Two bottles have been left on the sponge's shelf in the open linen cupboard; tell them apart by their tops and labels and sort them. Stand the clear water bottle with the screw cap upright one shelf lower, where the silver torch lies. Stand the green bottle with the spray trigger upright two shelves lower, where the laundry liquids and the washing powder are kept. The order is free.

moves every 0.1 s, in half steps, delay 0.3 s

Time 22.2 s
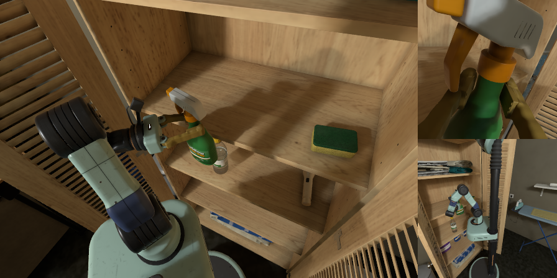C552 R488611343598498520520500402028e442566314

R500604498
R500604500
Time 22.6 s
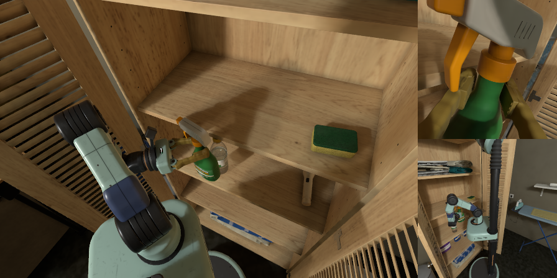C552 R488632343598498520520500402028e432585328

R500604498
R500602498
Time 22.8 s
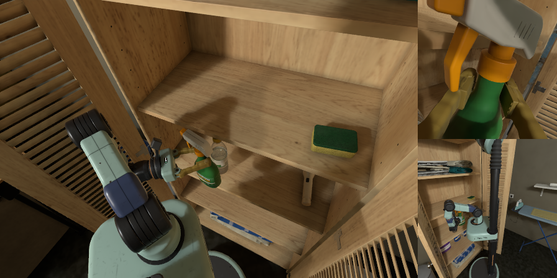C552 R488646343598498520520500402028e430596332

R500598500
R500588500
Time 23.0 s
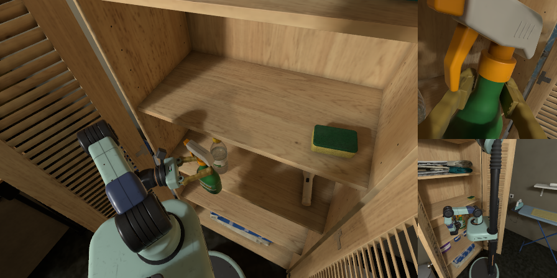C552 R488655343598498520520500402028e428608334

R502568500
R500546500
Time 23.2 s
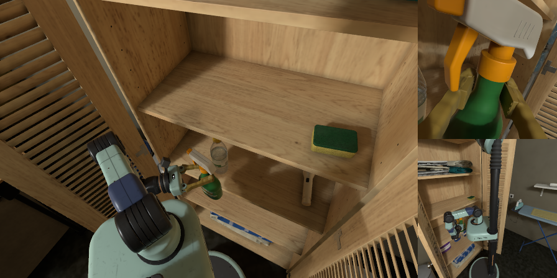C552 R488669343598498519519500402028e429619334

R500522500
hold
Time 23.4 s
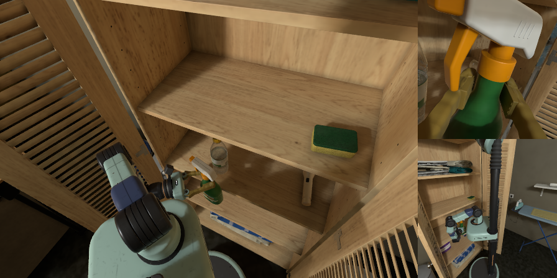C552 R488675343598498519519500402028e430627332

hold
R500498498
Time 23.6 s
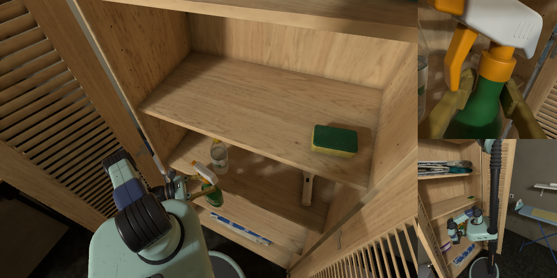C552 R488680343598499520520500402028e430629332

R500502498
R500508500e500508500
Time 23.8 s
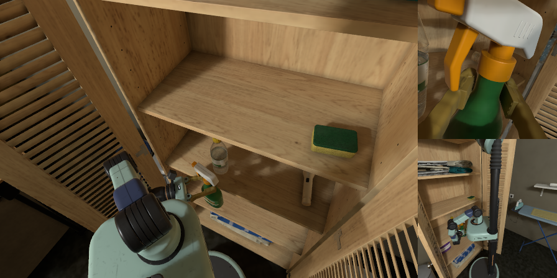C552 R488680343598500520520500402028e430629332

R500514500e500514502
R500522500e498522502
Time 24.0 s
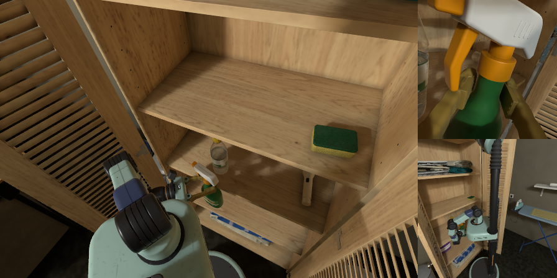C552 R488680343598500520520500402028e430629332

R498530500e498532500
R500538500e500540500
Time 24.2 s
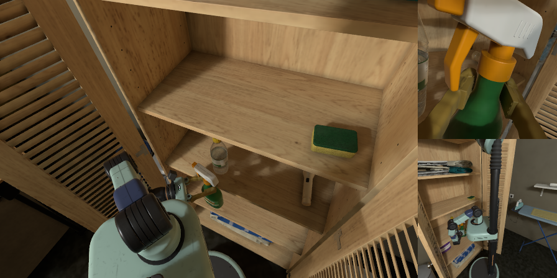C552 R488681343598500520520500402028e430631332

R500546498e500546498
R500552498e503552496
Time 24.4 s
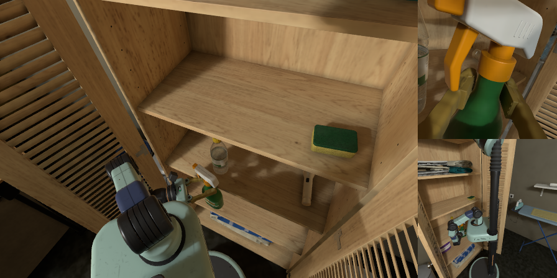C552 R488685343598500520520500402028e430634332

R500544500e500542498
R500540500e500538500
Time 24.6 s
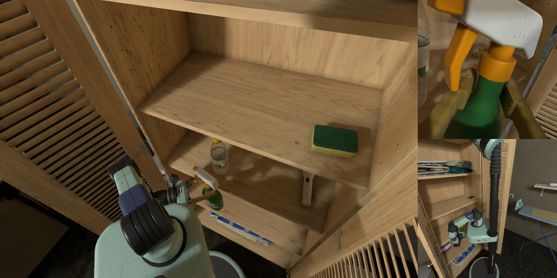C552 R488689343598500520520500402028e430640331

R500536500e498534502
R500540500e500540500
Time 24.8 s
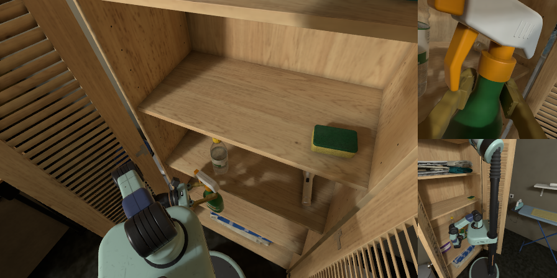C552 R488695343598499520520500402028e431645331

R500538500e500538500
R500536500e500536500
